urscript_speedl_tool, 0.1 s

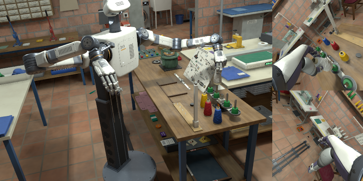R -170 501 1083, 0 100 0, 59 0 -81, 96, tips 15 -12 123, 21 106 124, 4 106 125, -13 107 122, -28 104 102. L 500 713 1653, 2 100 -1, 3 1 100, 32, tips 15 -23 124, 23 -69 125, 7 -70 125, -10 -42 56, -22 -41 51. Base. Camera 976, -4 44 90, 100 10 0

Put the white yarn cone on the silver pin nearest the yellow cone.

speedl(in_tool([0.000, 0.000, 0.000, 0.00, 0.00, 0.00]), a=5) # right
rq_move(0) # right
set_thumb([0.000, 0.000, 0.000]) # right
set_index([0.000, 0.000, 0.000]) # right
set_middle([0.000, 0.000, 0.000]) # right
set_ring([0.000, 0.000, 0.000]) # right
set_little([0.000, 0.000, 0.000]) # right
speedl(in_tool([0.000, 0.007, 0.071, 0.00, 0.00, 0.00]), a=5) # left
rq_move(210) # left
set_thumb([0.000, 0.000, 0.000]) # left
set_index([0.000, 0.000, 0.000]) # left
set_middle([0.000, 0.000, 0.000]) # left
set_ring([0.000, 0.000, 0.000]) # left
set_little([0.000, 0.000, 0.000]) # left
set_base([0.000, 0.000, 0.00])
